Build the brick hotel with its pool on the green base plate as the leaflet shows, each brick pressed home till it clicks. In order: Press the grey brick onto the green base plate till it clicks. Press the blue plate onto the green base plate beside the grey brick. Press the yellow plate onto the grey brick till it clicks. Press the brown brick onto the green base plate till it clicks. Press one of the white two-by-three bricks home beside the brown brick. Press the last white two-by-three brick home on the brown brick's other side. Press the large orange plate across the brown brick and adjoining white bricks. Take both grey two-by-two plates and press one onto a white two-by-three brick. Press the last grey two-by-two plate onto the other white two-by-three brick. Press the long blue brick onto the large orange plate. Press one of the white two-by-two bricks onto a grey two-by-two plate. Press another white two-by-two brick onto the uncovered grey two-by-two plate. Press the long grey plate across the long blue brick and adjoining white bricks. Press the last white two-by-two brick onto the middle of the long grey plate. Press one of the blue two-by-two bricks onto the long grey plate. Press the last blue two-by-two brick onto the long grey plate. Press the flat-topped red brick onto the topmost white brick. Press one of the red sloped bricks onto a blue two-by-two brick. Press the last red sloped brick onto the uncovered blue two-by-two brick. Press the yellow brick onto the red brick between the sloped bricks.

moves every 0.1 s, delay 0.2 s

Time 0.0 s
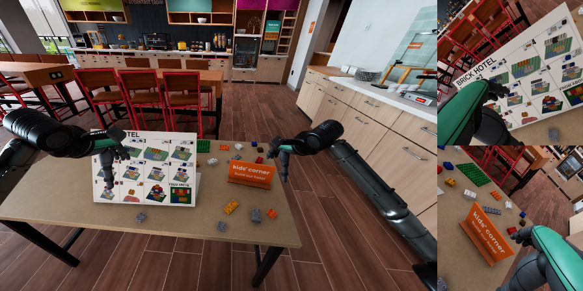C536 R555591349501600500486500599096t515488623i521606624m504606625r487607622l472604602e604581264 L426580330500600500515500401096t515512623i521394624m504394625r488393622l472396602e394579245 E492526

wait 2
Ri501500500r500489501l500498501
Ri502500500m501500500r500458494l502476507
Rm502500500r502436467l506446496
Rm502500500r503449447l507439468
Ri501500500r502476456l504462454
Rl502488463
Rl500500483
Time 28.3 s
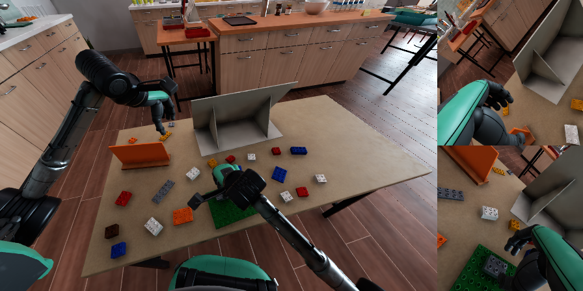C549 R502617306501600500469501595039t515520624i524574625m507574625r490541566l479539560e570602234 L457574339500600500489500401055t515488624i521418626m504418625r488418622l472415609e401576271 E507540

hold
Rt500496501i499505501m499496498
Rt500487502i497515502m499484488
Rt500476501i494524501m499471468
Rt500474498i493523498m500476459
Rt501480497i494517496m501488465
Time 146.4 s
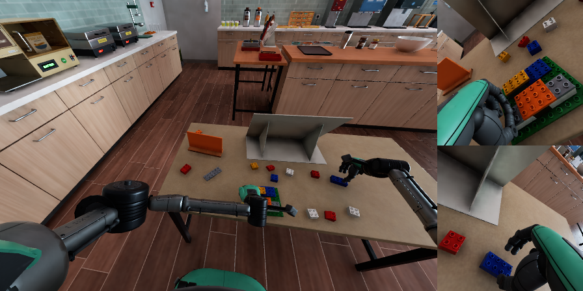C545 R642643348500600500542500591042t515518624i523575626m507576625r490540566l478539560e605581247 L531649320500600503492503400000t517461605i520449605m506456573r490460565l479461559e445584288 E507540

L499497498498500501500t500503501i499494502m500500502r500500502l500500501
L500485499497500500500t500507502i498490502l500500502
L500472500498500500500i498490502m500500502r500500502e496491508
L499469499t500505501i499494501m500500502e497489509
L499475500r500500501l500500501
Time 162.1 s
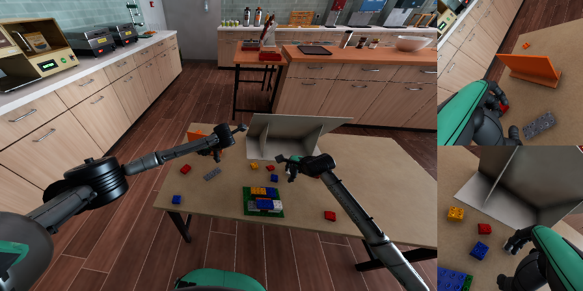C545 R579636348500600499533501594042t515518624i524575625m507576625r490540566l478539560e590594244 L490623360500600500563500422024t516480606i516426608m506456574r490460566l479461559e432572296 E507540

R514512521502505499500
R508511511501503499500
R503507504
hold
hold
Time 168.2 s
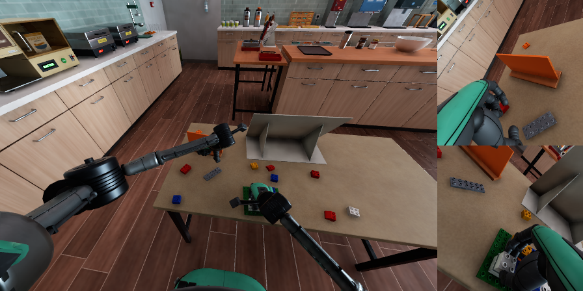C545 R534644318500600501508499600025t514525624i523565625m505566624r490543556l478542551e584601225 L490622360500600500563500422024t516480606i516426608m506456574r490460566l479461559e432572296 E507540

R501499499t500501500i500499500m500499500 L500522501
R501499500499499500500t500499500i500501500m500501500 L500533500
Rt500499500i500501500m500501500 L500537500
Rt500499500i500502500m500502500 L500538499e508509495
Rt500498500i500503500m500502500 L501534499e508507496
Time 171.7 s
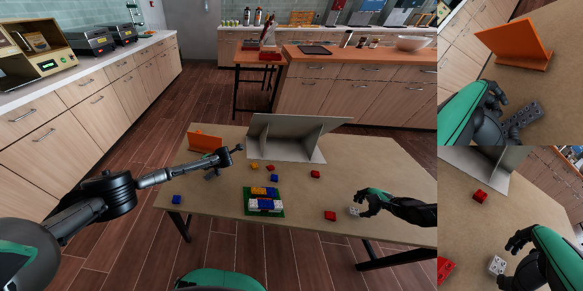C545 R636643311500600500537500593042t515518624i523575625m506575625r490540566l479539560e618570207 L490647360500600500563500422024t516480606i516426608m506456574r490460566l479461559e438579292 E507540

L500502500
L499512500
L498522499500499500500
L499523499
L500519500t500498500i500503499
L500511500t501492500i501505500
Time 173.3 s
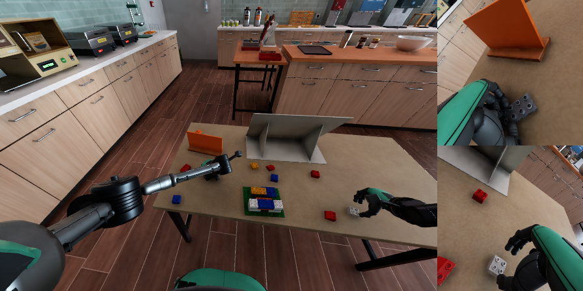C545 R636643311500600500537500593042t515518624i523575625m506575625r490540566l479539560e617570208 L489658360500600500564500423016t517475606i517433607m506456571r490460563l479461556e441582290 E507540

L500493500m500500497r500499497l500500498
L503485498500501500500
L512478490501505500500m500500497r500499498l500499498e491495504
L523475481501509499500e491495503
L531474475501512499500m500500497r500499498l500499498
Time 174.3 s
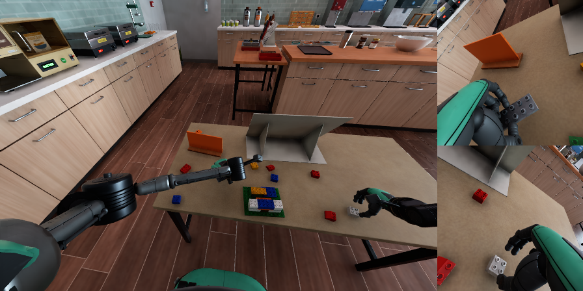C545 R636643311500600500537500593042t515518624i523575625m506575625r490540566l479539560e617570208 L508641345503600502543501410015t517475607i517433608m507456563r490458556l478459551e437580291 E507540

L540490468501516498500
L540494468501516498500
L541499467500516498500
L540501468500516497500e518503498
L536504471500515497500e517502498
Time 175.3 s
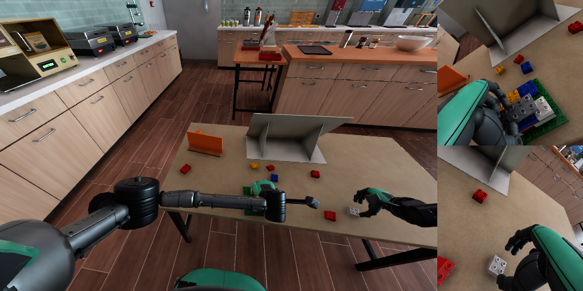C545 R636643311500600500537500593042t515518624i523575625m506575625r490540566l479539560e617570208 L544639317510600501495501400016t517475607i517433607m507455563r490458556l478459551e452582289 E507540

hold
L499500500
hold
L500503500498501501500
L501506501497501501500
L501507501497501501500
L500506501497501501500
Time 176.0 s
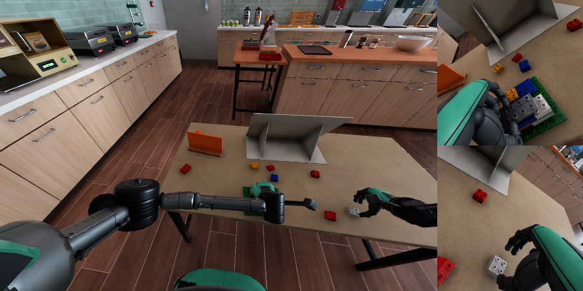C545 R636643311500600500537500593042t515518624i523575625m506575625r490540566l479539560e617570208 L544641317510600500494500400016t517475607i517433607m507455563r490458556l478459551e452583288 E507540

L500504500
L499503500
hold
L499501500
hold
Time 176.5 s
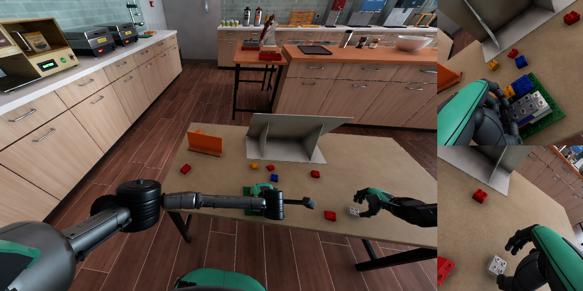C545 R636643311500600500537500593042t515518624i523575625m506575625r490540566l479539560e617570208 L544644317508600495493496400016t517475607i517433607m507455563r490458556l478459551e453583288 E507540

hold
L500500500t499497499i500503499
Lt500500501i500501500
L500499500t500501500i500499500
Lt500502500i500498500
Lt500503500i500498500
L500498500t500502500
L500495500i500499500m500501503r500501502l500501501
L500491500500500501500t500496499i500502500m500501512r501502510l501502509
L500493500502500503500t500494499i500505500
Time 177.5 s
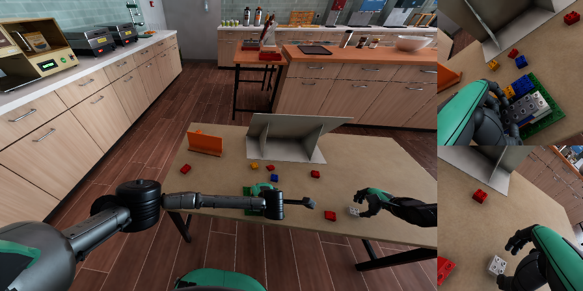C545 R636643311500600500537500593042t515518624i523575625m506575625r490540566l479539560e617570208 L544643317508600495493496400020t517478607i517431607m507455563r490458556l478459551e453583288 E507540

L500496499503500505500
L500499499503500506500i500505501
L501499499503500505500t500498500i501505500
Li501505500
Lt500497500i501505500
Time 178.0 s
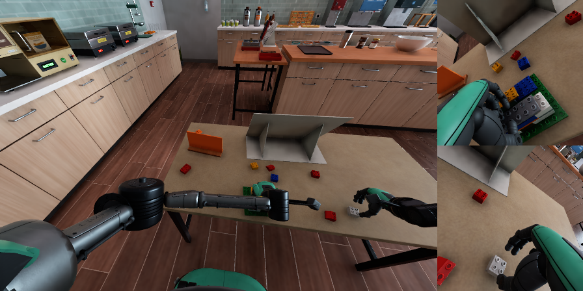C545 R636643311500600500537500593042t515518624i523575625m506575625r490540566l479539560e617570208 L544641317502600499493499400011t517472606i518435608m507456574r491460566l479461560e456582288 E507540

Lt500496500i500505500
Lt500496500i500505500
L500500500t500496500i500505500
Lt500496500i501505500
Li501505500
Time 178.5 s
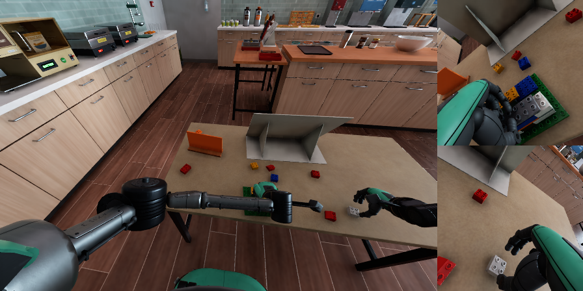C545 R636643311500600500537500593042t515518624i523575625m506575625r490540566l479539560e618570208 L544641317500600500493500400003t517468607i518443608m507456574r491460566l479461560e457582288 E507540

Lt500497500
Lt500497500
L500501500503500500500t500496500
L500503500507501500500t500495500
L500507499t500495500
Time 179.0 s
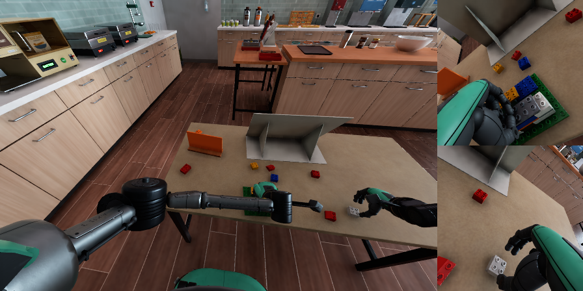C545 R636643311500600500537500593042t515518624i523575625m506575625r490540566l479539560e617570208 L544641317500600500493500400000t517463607i520449608m507456574r491460566l479461560e457582288 E507540

L499511499t500499499i500501499e502501499
L498516499500500501500t501498498i500504498m500500498r500500499l500500499e503501498
L498519500499500502500t502496497i501506497m500500497r500500497l500500497
L497523500498500503500t502495498i501506498m500500497
L497524499m500500497r500500497l501500497
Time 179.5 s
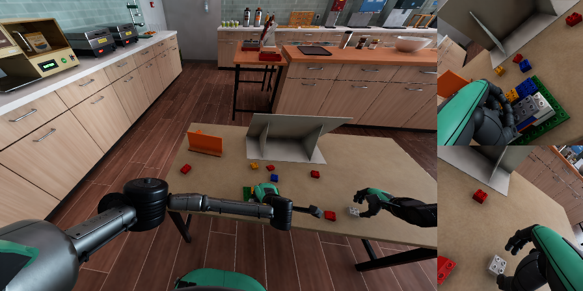C544 R636643311500600500537500593042t515518624i523575625m506575625r490540566l479539560e618570208 L545642318501600508492508401000t517460604i519449606m507456574r491460565l479461559e458582289 E507540

L497524499m500500497r499500497l501499498
L497523499l500500498
L498513499497500502500t501497502i500503502r500500499l500500499
L498500499495500501500t501502503i499496503m500500502r500500502l500500502
L499486499495500500500t501506503i498490503r500500504l500500503
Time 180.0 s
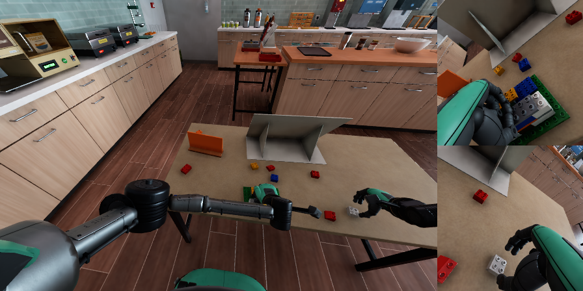C544 R636643312500600500537500593042t515518624i523575625m506575625r490540566l479539560e618570209 L545644319500600508492508401000t517461602i520449604m507456569r490460561l479460556e459583289 E507540

L499473500496499500500t500507502i498489503r500500504e497491509
L499468500497500500500m499500502l500500502
L499473500m499500502r500500502
L500484500t500501500
L500494500m500500502l500501501
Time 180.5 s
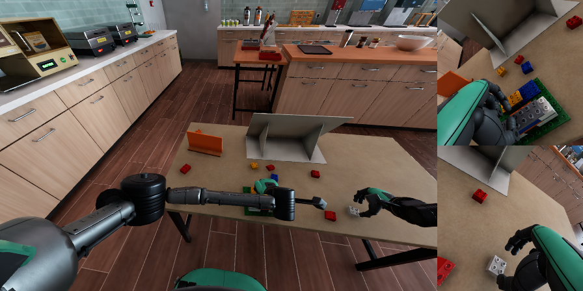C545 R636642311500600500537500593042t515518624i523575625m506575625r490540566l479539560e618570207 L544634317500600501493501400004t517467606i518439608m507456572r490460565l479460558e456580290 E507540

hold
hold
R499510500500502500500
R498519500t500503500i501497500m500497500
R498521500t500505500i501495500m500495500
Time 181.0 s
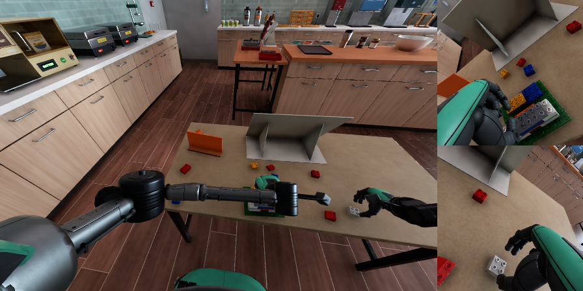C545 R636643311500600500537500593042t515518624i523575625m506575625r490540566l479539560e617570207 L544630317500600500492500400005t517467606i518438608m506456574r490460566l478461560e456579291 E507540

R499516500i500495500m500495500
R500510499t500504500i500495500m500495500
Rt500504500i500495500m500495500
Rt500504500i500495500m500495500
Rt500499500i500494500m500499500
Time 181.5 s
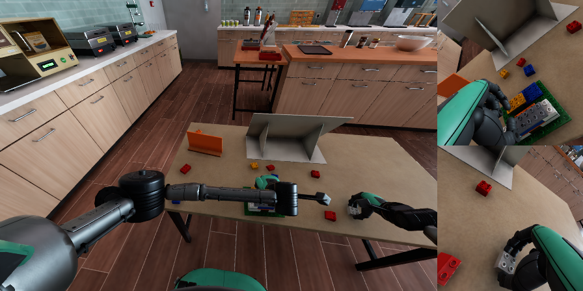C545 R635651311500600500539500592032t515523624i524570625m506570625r490540566l479539560e615575209 L544630317500600500492500400005t517467606i518438608m506456574r490460566l478461560e456579291 E507540

Rt501514497i499493498m500494497r500500499l500500499
Rt502529490i498488495m500487494r500500497l501500497
Rt504540483i497483493m499482492
Rt504538484r500500497l501501497
Ri498481493m499482492r500500497l501501497
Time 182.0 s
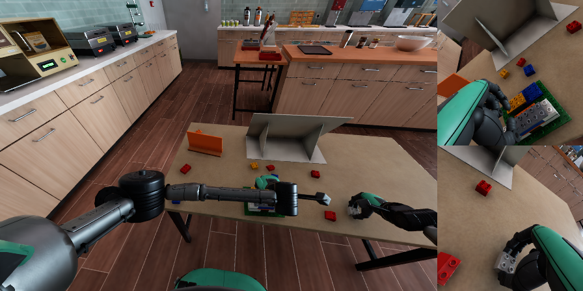C545 R635651311500600500539500592026t515525624i524566625m507566625r490540564l479539558e615575209 L544630317500600500492500400005t517467606i518438608m506456574r490460566l478461560e456579291 E507540

Lt501503505i500496506m500500505
Rt504537484r500500497l500500498 Lt501515514i500483515m499496521
Ri497481494r500500497l500500498 Lt500530518i502468516m498475542
Lt498538512i504465509m500451545
Li506474501m501443528
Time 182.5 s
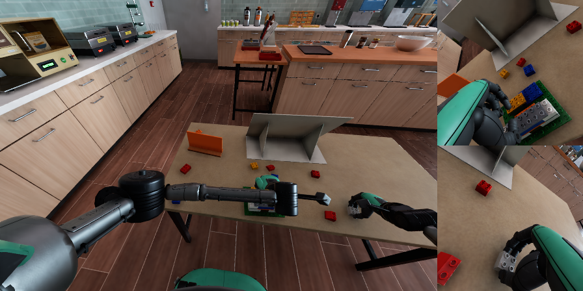C545 R635651311500600500539500592025t515526624i524566625m507566625r490540560l479540554e615575209 L544630317500600500492500400013t518472612i517432616m506457581r490460566l478461560e456579291 E507540

Rr500501498l500501499 Lt498515498m502464508
Lt499506498m501481500
hold
R499498500r499501499l500501499 L498500500t499494501i500503501m500503500
R496489500e504493497 L485502501500499500500t500487502i500508501m500511500
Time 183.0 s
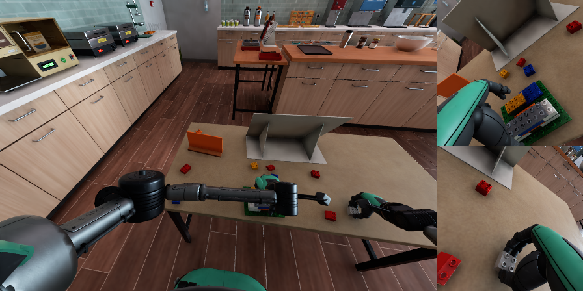C545 R635651311500600500539500592025t515526624i524566625m507566625r491540557l479541552e615575209 L544630317500600500492500400096t516510623i523395625m506398625r490460566l478461560e456579291 E507540

R490479501e506489495 L468504503t500483502i500512501m500511500
R475475502500498500500r500502499 L455506504t500487500m500512500
R459477502500495500500 L449506505t500490500m500512500
R450478502500494500500 L447507505500499500500t500490500i501505499m500512500e450496498
R448479503500494500500 L447507505t500494500i500509499m500512500e451492496
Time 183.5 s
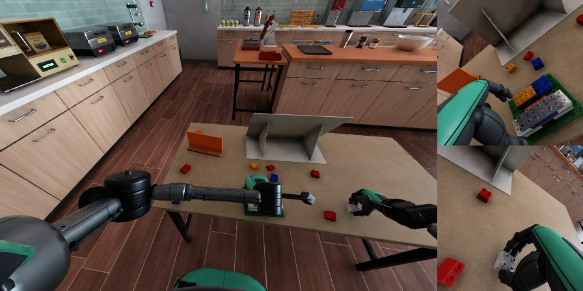C545 R630644311500600500538500592025t515526624i524566625m507566625r490542556l478542551e616572207 L532632318500600500493500400073t515495625i523408627m506407625r490460566l478461560e445580292 E507540

R449481503499494500500 L448507505499499500500i500510500m500505500e451491492
R448483503499494500500 L448506505t500498500i500510500m500505500e452490488
R447485503500494500500 L448507505500499501500t500498500i500505500m500503500e454488486
R446487503500494501500 L448507505500499501500t500497500i500505500e456485483
R446490503499494501500 L448507505t500497500i500504500e457483481
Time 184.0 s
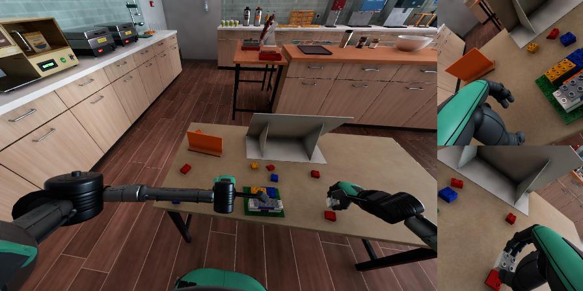C545 R604634313501600500528500596025t515526624i524566625m507566625r490543556l478542551e615574206 L505635320501600500495500400051t515486625i523419626m506421626r490460566l478461560e418576288 E507540

R446492503499494500500 L448507505500499500500t500499500i500502500m500502500e459481479
R446496503500494500500 L448507505t500494499i500503499m500504499r500500498l501499499e462480478
R445498503500494500500 L448506505499499500500t500499500i500501500m500501500r500499500l501500500
R445500503500494501500 L448507504499499500500t500499500m500499500
R445501503500494500500 L450507504500498500500i500499500r500500501
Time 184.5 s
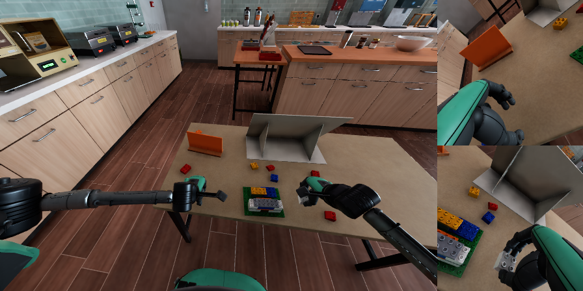C545 R573629314501600500517500599025t515526624i524566625m507566625r490543556l478542551e607586215 L475639323500600501496501400040t515481624i523425625m506427625r490460565l479461559e393565275 E507540

R450503503500494500500 L457506504
R457504502500495500500 L466504504
R473508501 L480502503
R488512500500498501500 L492501501
R498510500
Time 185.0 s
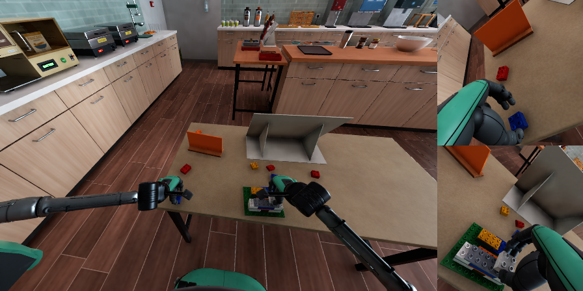C545 R548631316501600499508501600025t515526624i524566625m507566625r490543556l478542551e595596223 L453642325500600500498500400042t515482625i523425625m506425625r490460566l479461560e383557265 E507540

hold
hold
hold
R501503500501500501500
R501506501
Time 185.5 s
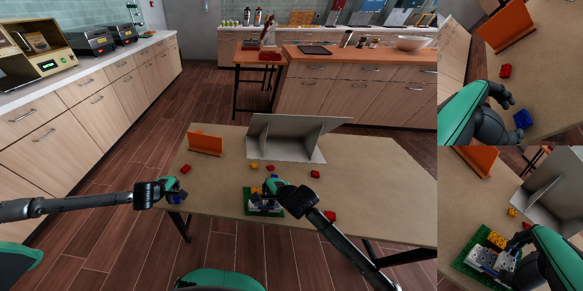C545 R546634316501600499507501600025t515526624i524566625m507566625r490543556l478542551e594596223 L452643325500600500498500400042t515482625i523425625m506425625r490460566l479461560e383557265 E507540

R501506500
R500504500
hold
hold
R500504500
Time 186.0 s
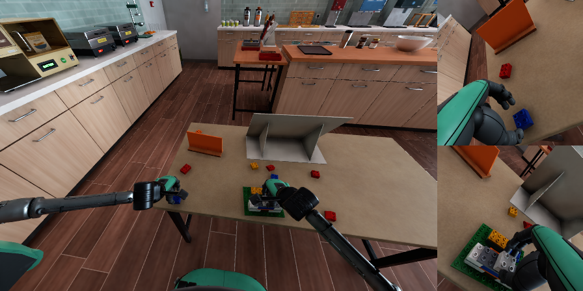C545 R547636316500600500506500600025t515526624i524566625m507566625r490543556l478542551e594596222 L452643325500600500498500400042t515482625i523425625m506425625r490460566l479461560e383557265 E507540

R500507500
R501509500
R501511500499500500500
hold
R501509499m499483493
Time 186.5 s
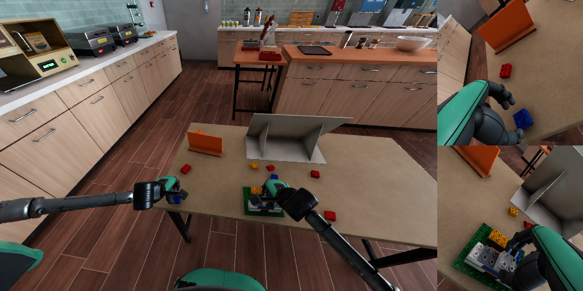C545 R547637317500600501507499600025t515526624i524566625m507566625r490543556l478542551e594596222 L452643326500600500498500400042t515482625i523425625m506425625r490460566l479461560e383557266 E507540

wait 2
R501503499t502520494i499490497m499491497
R501499499t500499500i500499500m500499500
R501499500i500501500m500501500
R500499500t500499500i500501500
Rt500499500i500502500m500502500
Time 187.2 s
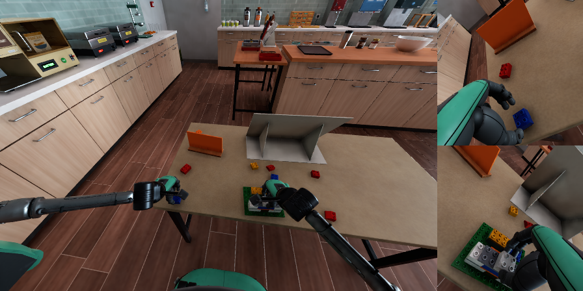C545 R547637316500600500507500600027t516525624i524567625m506567625r490543556l478542551e594596222 L452643325500600500498500400042t515482625i523425625m506425625r490460566l479461560e383557265 E507540

Rt500499500i500503500m500503500
Rt500495500i500507500m500507500r500499504l500499501
Rt500496500i500505500m500506500l500498505
Rt500498500m500503500r500498507l500499504
Rl500499503
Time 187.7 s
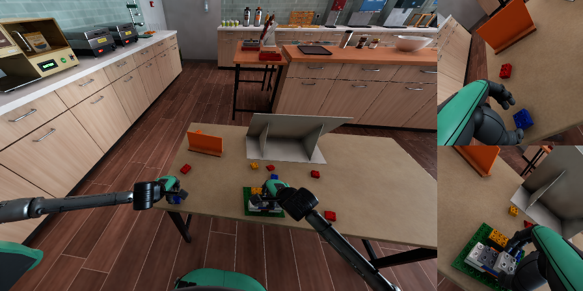C545 R547637316500600500507500600037t515520624i524572626m506572625r490542558l478541552e594596222 L452643325500600500498500400042t515482625i523425625m506425625r490460566l479461560e383557265 E507540

R501497500t500499500i500501500m500501500r500501503l500500502
R502487501500499500500r500500502
R505478502500496500500t500499500r500500502l501500502e512492507
R513484505500490500500
R520496508500484500500l501500502
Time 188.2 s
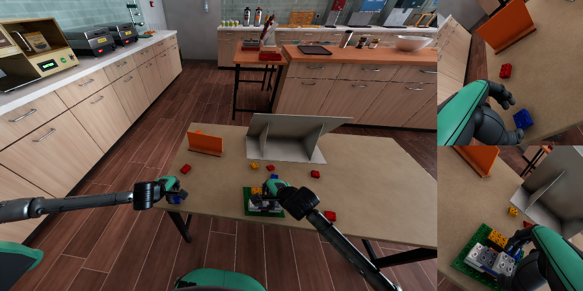C545 R547635316500600500506500600041t515518624i524574626m506575625r490542563l478540556e595595222 L452643325500600500498500400042t515482625i523425625m506425625r490460566l479461560e383557265 E507540

R523504510500481500500r500499501
R523506511500480500500
R523506511500480500500l500499501
R522506511500481501500
R520506513500481501500
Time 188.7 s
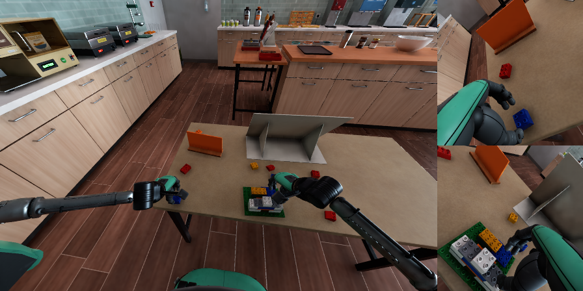C545 R556632320501600499478501598042t515518624i524575626m506575625r490540566l479540559e606586225 L452642325500600500498500400042t515482625i523425625m506425625r490460566l479461560e383557265 E507540

R518507514501481500500
R515506516501481500500
R512506517501481500500
R508506519500481500500
R505507520500481500500
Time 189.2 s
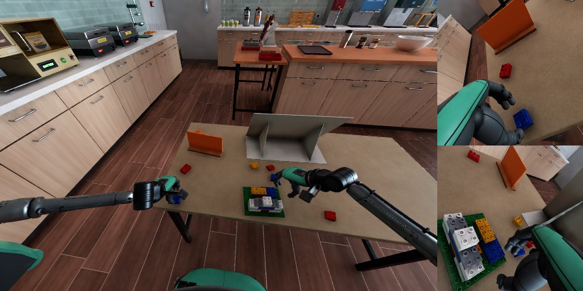C545 R566636328501600500443501582042t515518624i524575626m506575625r490540566l479539560e612579233 L452642325500600500498500400042t515482625i523425625m506425625r490460566l479461560e383557265 E507540

R503507522501480500500
R501507522501480500500
R499506524500481500500
R498506524500481500500
R497506524501481499500
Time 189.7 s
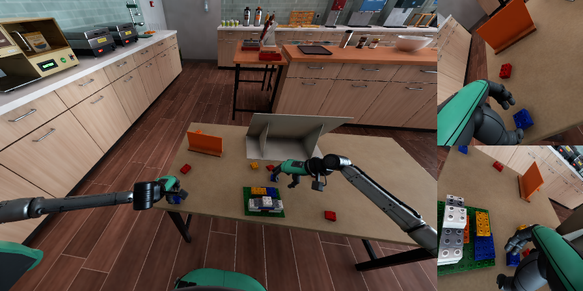C545 R568639338500600500420500560042t515518624i524575626m506575625r490540566l479539560e606581245 L452642325500600500498500400042t515482625i523425625m506425625r490460566l479461560e383557265 E507540

R497506522501482499500
R498504518501486499500
R499502513500490500500
R500501506500495500500
R500500502
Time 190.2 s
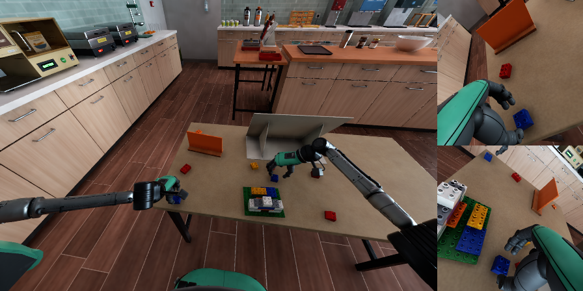C545 R567642349500600500405500531042t515518624i524575626m506575625r490540566l479539560e594579264 L452643325500600500498500400042t515482625i523425625m506425625r490460566l479461560e383557265 E507540

hold
hold
R499509500
R498519500t500502500i500497500m500498500
R497521500t500505500i500494500m500495500
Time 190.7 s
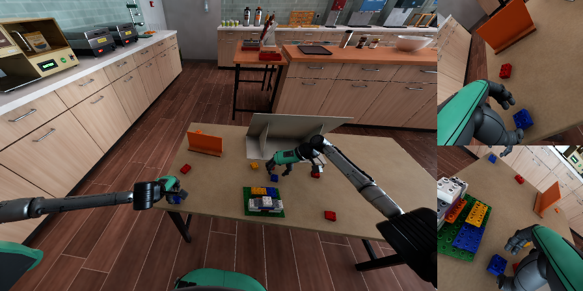C545 R566643351500600500404500527042t515518624i524575626m506575625r490540566l479539560e592578267 L452642325500600500498500400042t515482625i523425625m506425625r490460566l479461560e383557265 E507540

R499516501
R500509500501500499500t500504500i500494500m500495500
Rt500504500i500494500m500495500
Ri500494500m500495500
Rt500499500i500499500m500495500
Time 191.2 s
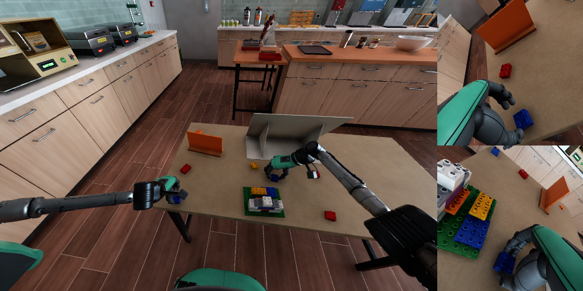C545 R566651351500600500404500527031t515523624i524568626m506570625r490540566l479539560e588579269 L452643325500600500498500400042t515482625i523425625m506425625r490460566l479461560e383557265 E507540

Rt500507499i499495499m500498499
Rt502523494i498489497m499492497r500501498l500501498
Rt504537487i497482494m499486494r500500497l501500497
Rt505539484i497480492m499483492r500500497l501501497
R500498500t505539484i497478492m499481492r500500497l501501497
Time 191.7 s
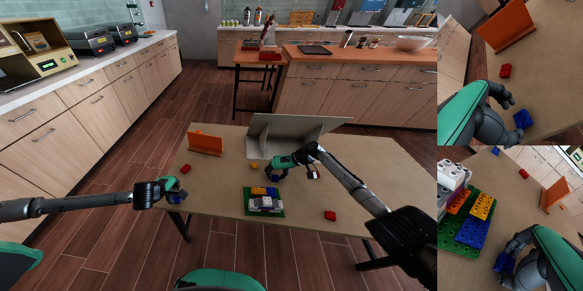C545 R566651351500600501404500527026t515524624i524565626m506566625r490540565l479539558e588579268 L452642325500600500498500400042t515482625i523425625m506425625r490460566l479461560e383557265 E507540

R501492497500503500500r500500497
R503485493500506500500r500500497l500500498
R506485487500511500500m500482492r500500497l500500498
R508488482500516501500
R509491478500518501500t504539483r500501497l500501498
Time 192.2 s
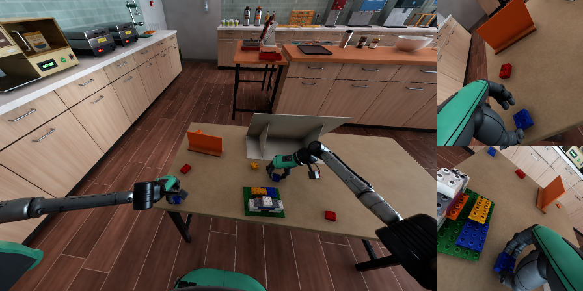C545 R567647349501600501405501533025t515525624i524565626m505565625r490540560l479540554e592580265 L452643325500600500498500400042t515482625i523425625m506425625r490460566l479461560e383557265 E507540

R509491479500518501500
R507491479499518500500
R506491480499519500500r499501499l500501499
R504491480500519500500
R503490481500518501500
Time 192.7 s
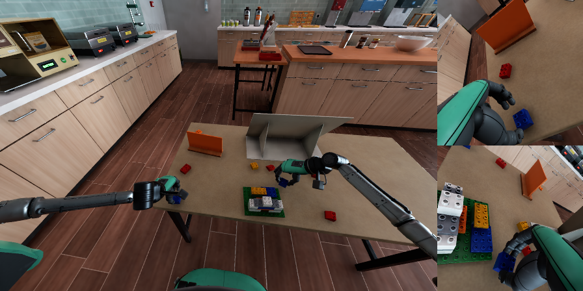C545 R571642339501600500421501561025t515525624i524565626m506566625r490541557l479541552e604582247 L452642325500600500498500400042t515482625i523425625m506425625r490460566l479461560e383557265 E507540

R499491481500518501500r500501499l500500499e515489476
R496491482500518500500
R493491483499518500500
R491491484499518500500
R488491484499518500500
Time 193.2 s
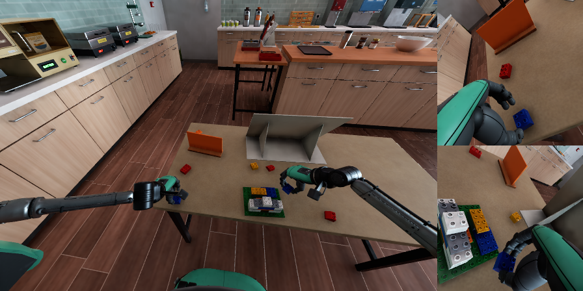C545 R571638329501600501446500584025t515525624i524565626m506566625r490542556l478542551e613578233 L452643325500600500498500400042t515482625i523425625m506425625r490460566l479461560e383557265 E507540

R486491485500519500500 L500499500
R483491486500519500500
R482491487499518500500
R481491487499518500500
R482491488500518499500
